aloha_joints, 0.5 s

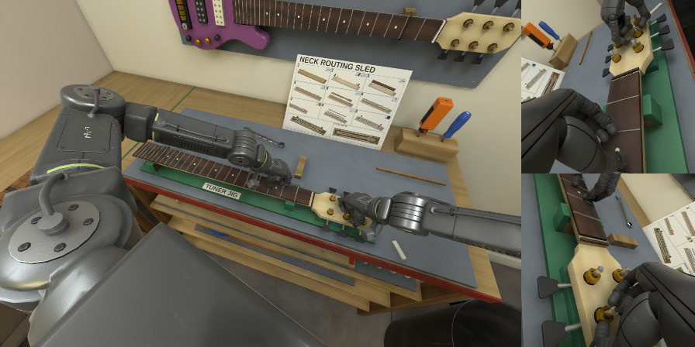R joints 95 26 -130 103 50 -21 52, 479 -18 61, -1 0 -100, 56 83 0, 13, tips 14 22 90, 14 57 92, 5 36 62, -8 34 55, -18 33 50. L joints 79 66 -107 119 56 -33 24, 447 196 82, 0 0 -100, -73 68 0, 20, tips 12 -23 105, 18 -56 106, 3 -55 106, -11 -56 102, -23 -58 92. Torso joints 851. Base. Head 33 52. Camera 114 41 614, 51 34 -79, 55 -84 0
[1.371, 1.159, -1.868, 2.075, 0.984, -0.579, 0.417, 0.25, 0.012, -0.023, 0.105, 0.018, -0.056, 0.106, 0.003, -0.055, 0.106, -0.011, -0.056, 0.102, -0.023, -0.058, 0.092, 1.658, 0.449, -2.264, 1.799, 0.865, -0.369, 0.901, 0.16, 0.014, 0.022, 0.090, 0.014, 0.057, 0.092, 0.005, 0.036, 0.062, -0.008, 0.034, 0.055, -0.018, 0.033, 0.050, 0.851, 0.000, 0.000, 0.000, 0.583, 0.909]

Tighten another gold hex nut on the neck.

[1.354, 1.155, -1.873, 2.060, 0.964, -0.561, 0.423, 0.28, 0.014, -0.021, 0.105, 0.019, -0.055, 0.105, 0.004, -0.055, 0.105, -0.011, -0.056, 0.102, -0.023, -0.058, 0.092, 1.659, 0.441, -2.268, 1.789, 0.874, -0.363, 0.897, 0.09, 0.015, 0.022, 0.090, 0.016, 0.048, 0.092, 0.005, 0.036, 0.062, -0.008, 0.034, 0.054, -0.018, 0.033, 0.050, 0.850, 0.000, 0.000, 0.000, 0.582, 0.909]
